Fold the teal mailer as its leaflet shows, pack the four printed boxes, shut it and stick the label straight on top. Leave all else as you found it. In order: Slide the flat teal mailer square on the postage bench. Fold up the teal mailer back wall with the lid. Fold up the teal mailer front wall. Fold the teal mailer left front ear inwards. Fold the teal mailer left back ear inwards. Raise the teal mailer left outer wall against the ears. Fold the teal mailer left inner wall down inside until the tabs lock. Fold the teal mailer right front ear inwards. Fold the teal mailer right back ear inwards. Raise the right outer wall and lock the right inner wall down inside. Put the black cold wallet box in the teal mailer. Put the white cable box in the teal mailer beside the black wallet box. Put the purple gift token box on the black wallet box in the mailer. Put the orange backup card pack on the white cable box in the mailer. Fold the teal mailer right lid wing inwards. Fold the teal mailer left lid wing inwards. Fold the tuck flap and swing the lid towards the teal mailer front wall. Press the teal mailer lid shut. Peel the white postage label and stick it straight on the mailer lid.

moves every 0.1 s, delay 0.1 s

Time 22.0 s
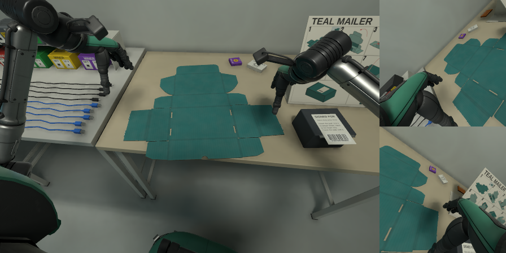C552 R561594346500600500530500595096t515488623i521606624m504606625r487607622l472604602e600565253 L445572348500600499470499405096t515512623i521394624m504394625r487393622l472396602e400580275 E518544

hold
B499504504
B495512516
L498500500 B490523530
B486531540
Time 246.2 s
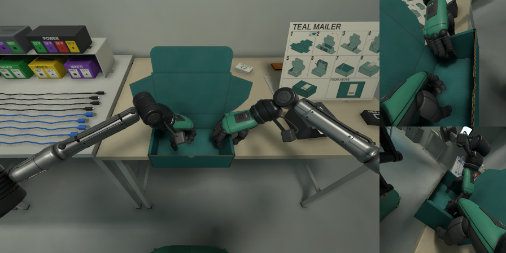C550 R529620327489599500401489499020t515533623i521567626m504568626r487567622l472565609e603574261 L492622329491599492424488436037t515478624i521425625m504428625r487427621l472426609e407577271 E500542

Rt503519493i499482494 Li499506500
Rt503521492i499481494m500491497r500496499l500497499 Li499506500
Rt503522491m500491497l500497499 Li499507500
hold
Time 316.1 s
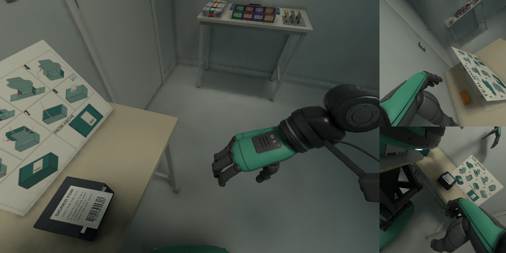C550 R526590284498600500400498495068t515505625i521588625m504587625r487588622l473587610e623544246 L333524293500600499483499401096t515512623i521395625m504394625r487393622l472397603e379500211 E500542

B503500478
hold
hold
hold
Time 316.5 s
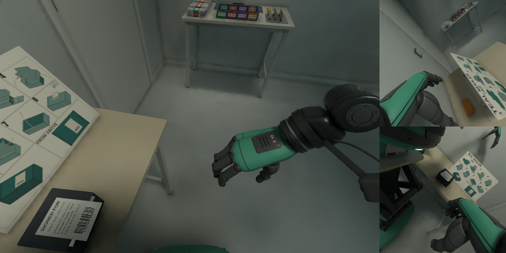C550 R526590285498600500400498495068t515505625i521588625m504587625r487588622l473587610e623544247 L333524293500600499483499401096t515512623i521395625m504394625r487393622l472397603e379500212 E500542

hold
hold
L489517511
L477535521501501500500
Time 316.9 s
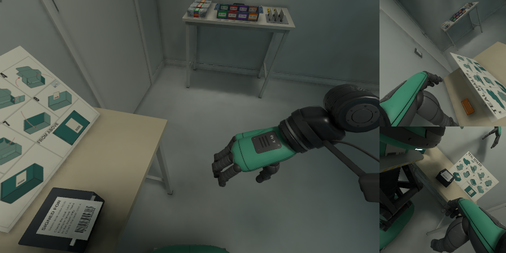C550 R526590285498600500400498495068t515505625i521588625m504587625r487588622l473587610e623544247 L332526295500600500483500401096t515512623i521395625m504394625r487393622l472397603e378502213 E500542

L472545527501502500500
L473546526501502500500
L480549520501501500500e492522523
L487551514e494522512
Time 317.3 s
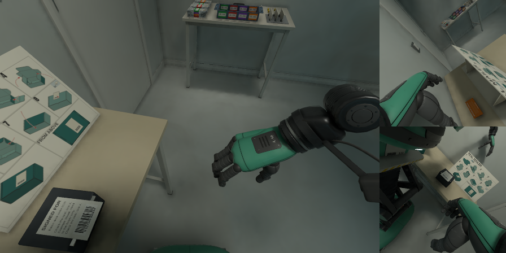C550 R526590284498600500400498495068t515505625i521588625m504587625r487588622l473587610e623544246 L321546304501600501481501402096t515512623i521395625m504394625r487393622l472397603e374512225 E500542

L493553508e494522503
L496556505e496521497
L499556504e496519496
L500556504e497518499
